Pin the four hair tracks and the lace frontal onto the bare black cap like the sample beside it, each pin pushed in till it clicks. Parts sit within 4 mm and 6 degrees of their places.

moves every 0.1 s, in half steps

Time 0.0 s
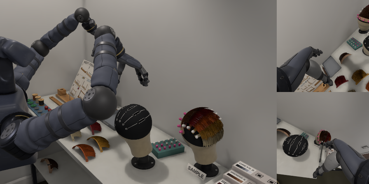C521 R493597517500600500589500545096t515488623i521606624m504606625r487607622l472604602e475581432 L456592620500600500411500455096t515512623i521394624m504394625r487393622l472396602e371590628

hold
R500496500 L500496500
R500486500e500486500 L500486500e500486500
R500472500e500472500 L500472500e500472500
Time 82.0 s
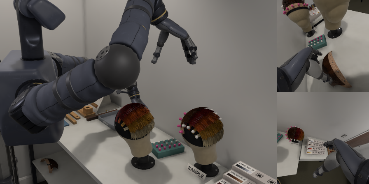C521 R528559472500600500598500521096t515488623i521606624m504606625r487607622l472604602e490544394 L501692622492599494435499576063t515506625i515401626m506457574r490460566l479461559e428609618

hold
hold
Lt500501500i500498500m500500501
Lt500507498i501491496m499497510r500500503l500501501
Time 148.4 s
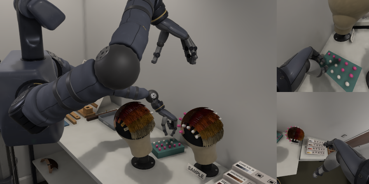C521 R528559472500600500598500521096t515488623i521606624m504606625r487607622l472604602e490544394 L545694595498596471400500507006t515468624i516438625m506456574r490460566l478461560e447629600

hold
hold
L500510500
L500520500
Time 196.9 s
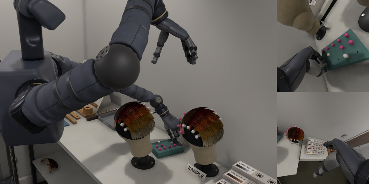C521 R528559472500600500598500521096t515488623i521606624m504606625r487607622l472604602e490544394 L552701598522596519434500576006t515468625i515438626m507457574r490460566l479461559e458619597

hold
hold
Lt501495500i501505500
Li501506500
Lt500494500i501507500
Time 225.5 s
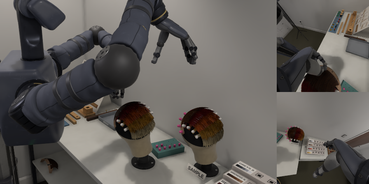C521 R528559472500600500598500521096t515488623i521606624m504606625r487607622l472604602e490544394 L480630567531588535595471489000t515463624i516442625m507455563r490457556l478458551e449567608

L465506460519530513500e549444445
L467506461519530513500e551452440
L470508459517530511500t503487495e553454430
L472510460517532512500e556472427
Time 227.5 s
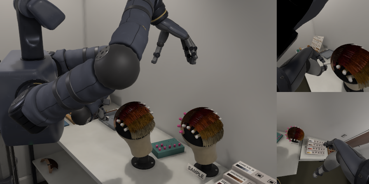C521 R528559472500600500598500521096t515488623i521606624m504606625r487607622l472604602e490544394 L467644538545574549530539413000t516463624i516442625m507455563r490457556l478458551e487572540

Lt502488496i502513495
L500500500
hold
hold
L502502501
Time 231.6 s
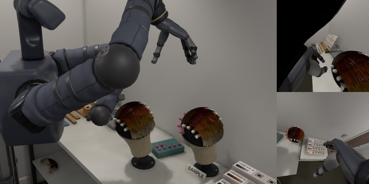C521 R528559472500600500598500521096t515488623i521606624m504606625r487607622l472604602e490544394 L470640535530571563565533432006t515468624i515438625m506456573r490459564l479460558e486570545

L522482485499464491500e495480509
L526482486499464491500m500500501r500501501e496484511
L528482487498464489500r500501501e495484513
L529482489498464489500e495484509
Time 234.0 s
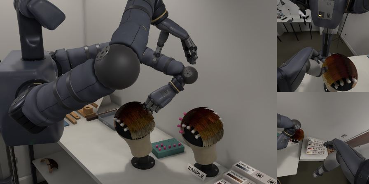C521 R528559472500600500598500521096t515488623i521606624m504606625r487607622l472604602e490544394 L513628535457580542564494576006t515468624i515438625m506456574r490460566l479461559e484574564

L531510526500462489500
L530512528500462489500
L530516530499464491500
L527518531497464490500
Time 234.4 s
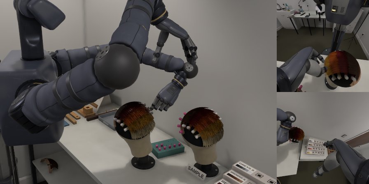C521 R528559472500600500598500521096t515488623i521606624m504606625r487607622l472604602e490544394 L520631541453584529540491591006t515468624i515438625m506456574r490460566l479461559e482578571

L526522535498464489500
L524526539500464489500
L521530542500464489500
L519534543498464489500
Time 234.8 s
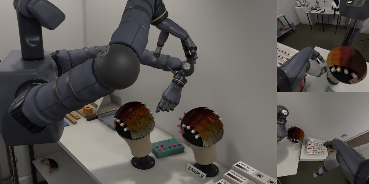C521 R528559472500600500598500521096t515488623i521606624m504606625r487607622l472604602e490544394 L525637548454587515513490599006t515468624i515438625m506456574r490460566l479461559e479581579

L517538547498462489500
L515544548499462491500e467528550
Re500500500 L511552551500464489500e465538551
L509560552498464489500e463536550
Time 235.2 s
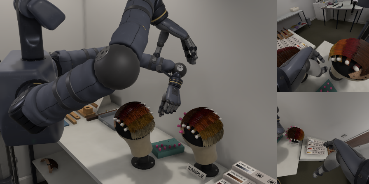C521 R528559472500600500598500521096t515488623i521606624m504606625r487607622l472604602e490544394 L529647558458591501484491598006t515468624i515438625m506456574r490460566l479461559e472587590

L506568555498464489500
L501576556500464489500
L497586554500464489500
L496594552499466491500
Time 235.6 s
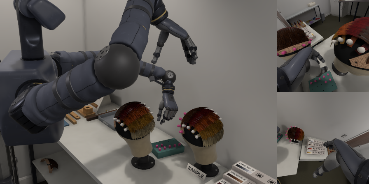C521 R528559472500600500598500521096t515488623i521606624m504606625r487607622l472604602e490544394 L530663569467594490458495590006t515468624i515438625m506456574r490460566l479461559e464595599

L495600545499468491500e467546522
L495602537499472491500e470552513
L495594526498478493500e478558503
L494582517500482494500
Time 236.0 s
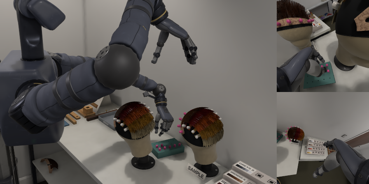C521 R528559472500600500598500521096t515488623i521606624m504606625r487607622l472604602e490544394 L529685577474595482440499580006t515468624i515438625m506456574r490460566l479461559e458607602

L497560509501488496500
L499538504501492498500
L500518500
hold
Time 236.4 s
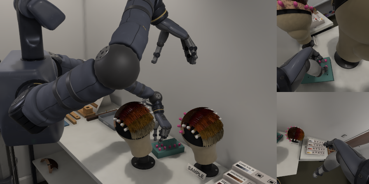C521 R528559472500600500598500521096t515488623i521606624m504606625r487607622l472604602e490544394 L529694579477596481434499576006t515468624i515438625m506456574r490460566l479461559e457613601

L501498498
hold
hold
hold
L500508500
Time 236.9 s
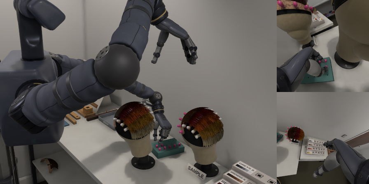C521 R528559472500600500598500521096t515488623i521606624m504606625r487607622l472604602e490544394 L529694578477596481435499576006t515468624i515438625m506456574r490460566l479461559e457612601

L500518500
L498526499498500499500
L500528500
L500524500
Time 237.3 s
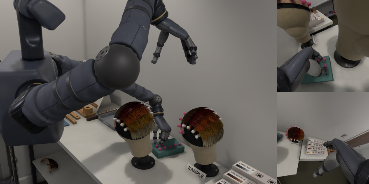C521 R528559472500600500598500521096t515488623i521606624m504606625r487607622l472604602e490544394 L529698578478596481435500576006t515468624i515438625m506456574r490460566l479461559e458616598

L501518498
L500508500
hold
L498500499
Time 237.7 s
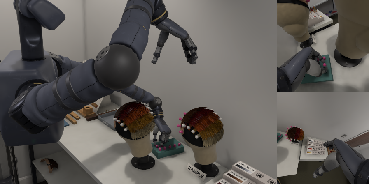C521 R528559472500600500598500521096t515488623i521606624m504606625r487607622l472604602e490544394 L529701578478596480435500576006t515468624i515438625m506456574r490460566l479461559e459618597

Lt500496500i500504500
hold
Lt500496500i500504500
Lt501500500i500501500
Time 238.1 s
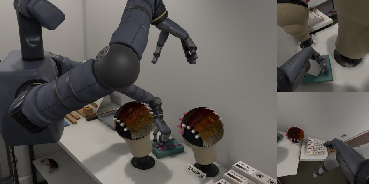C521 R528559472500600500598500521096t515488623i521606624m504606625r487607622l472604602e490544394 L529701578478596480435500576002t515466624i516441626m506456574r490460566l479461559e459618597

Lt501495498i501506498m500500499r500500499
Lt501489496i502511496m500500497r500500497l500500497
Lt501486495i502513495
Lm500500497r500500497l501500497
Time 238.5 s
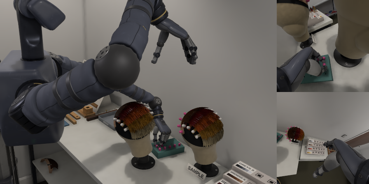C521 R528559472500600500598500521096t515488623i521606624m504606625r487607622l472604602e490544394 L529701578478596481435500576000t515464624i516443625m506456572r490460564l478461557e459618597

L500494500m500500497r500500497l501499498
L500482500m500500497r500500497l501499498
L500466500501500498500m500500497r500500497l500500498
L499452502t502488496m500500497r500500497l500500498
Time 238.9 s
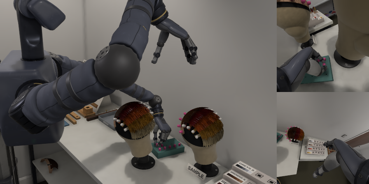C521 R528559472500600500598500521096t515488623i521606624m504606625r487607622l472604602e490544394 L529698578478596481435500576000t515464623i516443625m506456569r491460560l479460554e457615599

L490442509496504492500
L475438523493510485500m500500497r499499498l500499498
L456434539489516477500
L438428548487518472500m500500497
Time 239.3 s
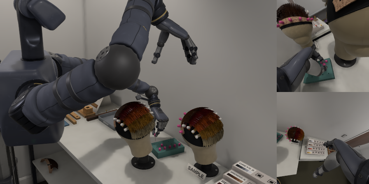C521 R528559472500600500598500521096t515488623i521606624m504606625r487607622l472604602e490544394 L524684583487597478440510580000t515464624i516443625m506456565r490459558l479459552e447609609

L427426548486520469500m500499498r500499499l500499499
L422428540486520469500
L421430531486520469500
L420432522486520469500m500500499r500499499
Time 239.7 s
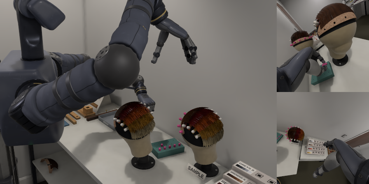C521 R528559472500600500598500521096t515488623i521606624m504606625r487607622l472604602e490544394 L509669592506595469457531585000t515464624i516443625m506455563r490459557l478458551e426604619

L421436512485520471500e420468520
L423440502485520471500
L425442494486520469500
L428446487486520469500
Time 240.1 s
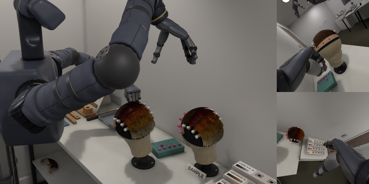C521 R528559472500600500598500521096t515488623i521606624m504606625r487607622l472604602e490544394 L492655592522588457479547586000t515464624i516443625m506455563r490458556l478458551e408598623

L442456483488516474500
L465474485493512485500
L481486489494508492500
L486490491494506492500
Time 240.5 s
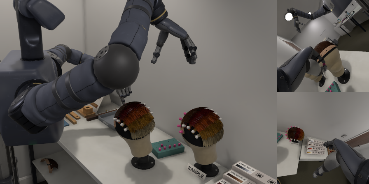C521 R527559472500600500598500521096t515488623i521606624m504606625r487607622l472604602e490544394 L484648589529581450494554584000t515464624i516443625m506455562r490458556l478458551e400594623

L484488490494506492500
L483488489496506492500
Re500500500 L481488489496506492500e484504498
L483490489496506492500e482508496
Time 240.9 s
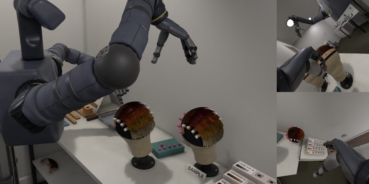C521 R528559472500600500598500521096t515488623i521606624m504606625r487607622l472604602e490544394 L480645587532578446501557582000t515464624i516443625m506455562r490458556l478458551e397593623

L483492488494506492500e482506496
L488490487494506492500e486504497
L490490488496506492500e489510496
L488490487497504490500e482512496
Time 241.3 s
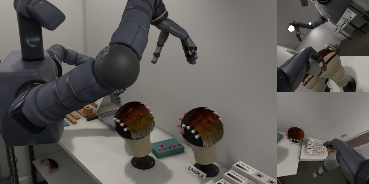C521 R528559472500600500598500521096t515488623i521606624m504606625r487607622l472604602e490544394 L478643584534574442508559580000t515464624i516443625m506455562r490458556l478458551e394595623

L486492486495504490500e482514496
L486492486495506490500e482514496
L486490485496508488500e487520495
L488492474493510483500e484536492
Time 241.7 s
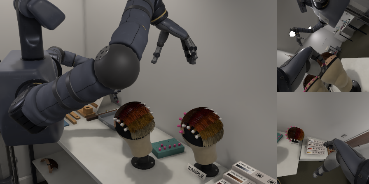C521 R528559472500600500598500521096t515488623i521606624m504606625r487607622l472604602e490544394 L475641582537570439515560578000t515464624i516443625m506455562r490458556l478458551e391598622

L489496471490512481500e487552489
L495500477493510485500e493550489
L503502486497506490500e499540491
hold
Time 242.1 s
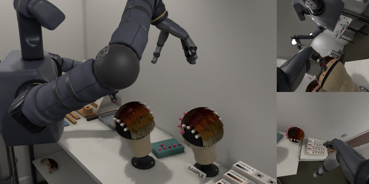C521 R528559472500600500598500521096t515488623i521606624m504606625r487607622l472604602e490544394 L474640576540562433528562574000t515464624i516443625m506455562r490458556l478458551e390607620

hold
hold
hold
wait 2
L503502497e499514496
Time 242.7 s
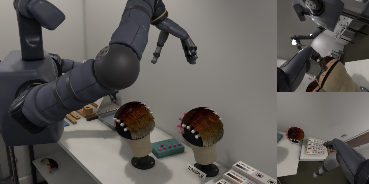C521 R528559472500600500598500521096t515488623i521606624m504606625r487607622l472604602e490544394 L474640576540562432529562573000t515464624i516443625m506455562r490458556l478458551e390608619

L506504494e503526492
L507506492e505530491
L505506493e505526493
L505506493e505524493
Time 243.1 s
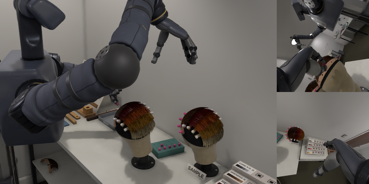C521 R528559472500600500598500521096t515488623i521606624m504606625r487607622l472604602e490544394 L475642574540562432529562573000t515464624i516443625m506455562r490458556l478458551e390614618

L506504494e505522493
L506504494e505524491
L504504495e505520493
L503502497e503510497
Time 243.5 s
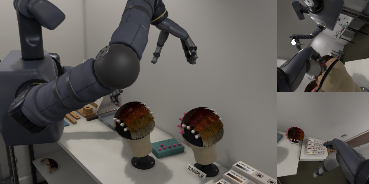C521 R528559472500600500598500521096t515488623i521606624m504606625r487607622l472604602e490544394 L476642573540562432529562573000t515464624i516443625m506455562r490458556l478458551e391618616

Le503506499
hold
hold
L505504498t503485495i503515494r500499500
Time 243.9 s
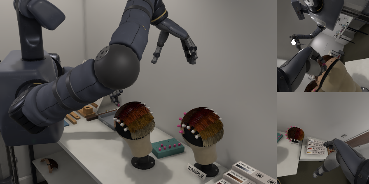C521 R528559472500600500598500521096t515488623i521606624m504606625r487607622l472604602e490544394 L477643573540562432529562573000t515464624i516443625m506455562r490458556l478458551e391619616

L509508493t504476490i505524489m500500501e510524491
L512510490t504475489i505525488e513532488
L515510486e513530488
L515510486
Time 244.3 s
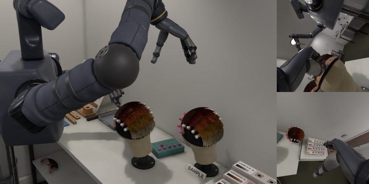C521 R527559472500600500598500521096t515488623i521606624m504606625r487607622l472604602e490544394 L479644572540562432529562573000t516463623i516443625m506455563r490457556l478458551e393624614

L515512486500500500500m500500499
L518512485
L518512485
hold
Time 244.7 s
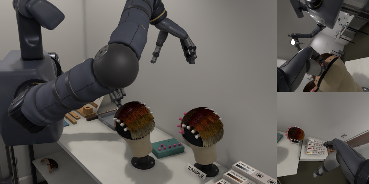C521 R527559472500600500598500521096t515488623i521606624m504606625r487607622l472604602e490544394 L480645570540561432529562573000t517463623i516443625m506455562r490457556l478458551e395627613

hold
L512508490
hold
hold
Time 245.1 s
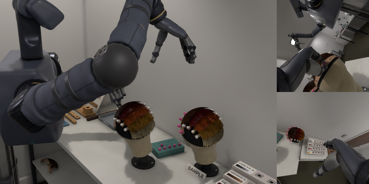C521 R527559473500600500598500521096t515488623i521606624m504606625r487607622l472604602e490544394 L480645570540561432529562573000t517463623i516443625m506455562r490457556l478458551e395627613

L506504494t501481493i504519492
L501500498t500494498i501507498
L499498497t500501500i498499500
L499498497t501503500i495498499
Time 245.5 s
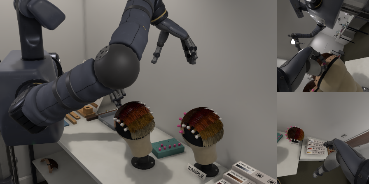C521 R528559472500600500598500521096t515488623i521606624m504606625r487607622l472604602e490544394 L480645570540562432529562573001t516464623i518442625m506455562r490457556l478458551e395626613

L494494504
L486490514e490498499
R499500502 L480486527508498503500e483494500
L485488537515496505500t499501501i499499501m500501503r500501502l500501502
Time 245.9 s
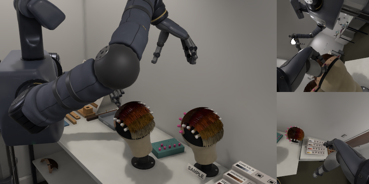C521 R528559472500600500598500521096t515488623i521606624m504606625r487607622l472604602e490544394 L478643573540563434528561575003t517466623i516441624m506455562r490457556l478458551e392626613

L505498551523494506500t498502501i499498501m500501504r500503504l501502503
R501500498 L530514558531494509500m500501508r500502506l501502506
L554528556533494510500t499501500i500499500r500501503l500501504
L571538551533492510500t499501500r500500502
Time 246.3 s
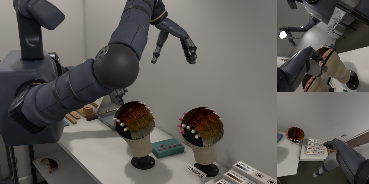C521 R527559472500600500598500521096t515488623i521606624m504606625r487607622l472604602e490544394 L483646585538578450521545587005t516467624i515439625m507457570r490460562l479460556e398621616

L581546540531492509500m500500502r500500502l500500502
L585550529529494508500m500500502
L588552515527494508500m500500502r500500502
L588554504525494507500m500500502r500500502l500500501
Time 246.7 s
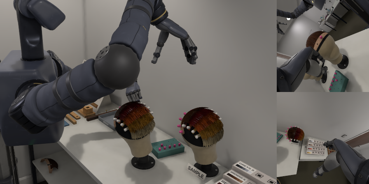C521 R528559472500600500598500521096t515488623i521606624m504606625r487607622l472604602e490544394 L501657592535588469515527595006t515468624i516438625m507457572r490460564l478460558e416626613

L587558493523494506500m500500502r500500502
L584560485522496504500
L581562476520496503500l501500501
L577566468518496504500
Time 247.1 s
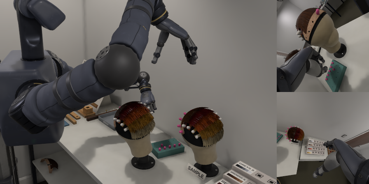C521 R528559472500600500598500521096t515488623i521606624m504606625r487607622l472604602e490544394 L519670591532594485511512599006t515468624i516438625m507457574r490460566l478460559e434630606

L571572462514496503500
L563574461512496502500
L546574466512496502500
L528568474510498501500
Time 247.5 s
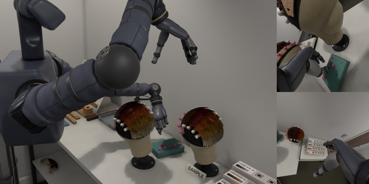C521 R528559472500600500598500521096t515488623i521606624m504606625r487607622l472604602e490544394 L533686583529595495508503600006t515468624i516438625m507457574r490460566l479460560e448633596

L514550486
L505532493503500499500e507502492
hold
L498504499
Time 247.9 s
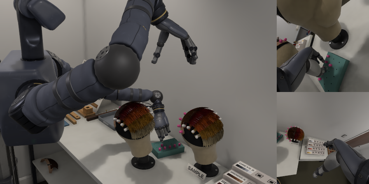C521 R528559472500600500598500521096t515488623i521606624m504606625r487607622l472604602e490544394 L535694581529596497508500600006t515468624i516438625m507457574r490460566l479460560e451634593

hold
hold
hold
L499510502
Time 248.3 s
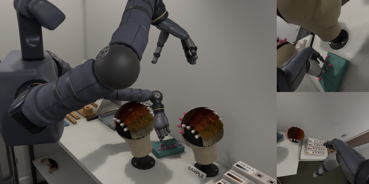C521 R528559472500600500598500521096t515488623i521606624m504606625r487607622l472604602e490544394 L535694581530595497508500600006t515468624i516438625m507457574r490460566l479460560e451634593

L499520502502498501500
L500526500
L499528502
L499524502
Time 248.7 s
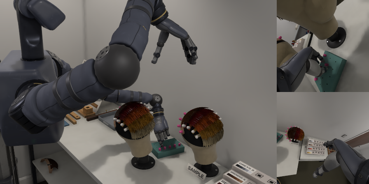C521 R528559472500600500598500521096t515488623i521606624m504606625r487607622l472604602e490544394 L534699582529596498507500600006t515468624i516438625m507457574r490460566l479460560e452635591

L500518500
hold
L500502500
Lt500497500i500504500
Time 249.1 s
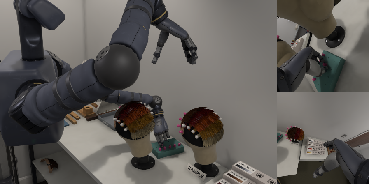C521 R528559472500600500598500521096t515488623i521606624m504606625r487607622l472604602e490544394 L534701582529596498507500600006t515468624i516438625m507457574r490460566l479460560e452635590

Lt500496500
Li500505500
Lt500499500
Lt501496499i501505498
